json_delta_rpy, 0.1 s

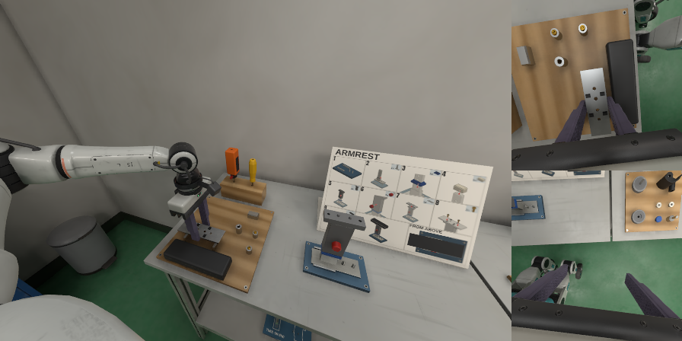R 343 -374 271, 0 0 -100, 0 -100 0, 128. L 377 376 50, 0 0 -100, -98 -19 0, 46. Base. Head 30 32. Camera 148 44 499, 74 42 -53, 49 -87 0

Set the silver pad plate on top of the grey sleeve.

{"left": {"position": {"x": 4.8, "y": -14.4, "z": 16.7}, "grip": 0.28}}
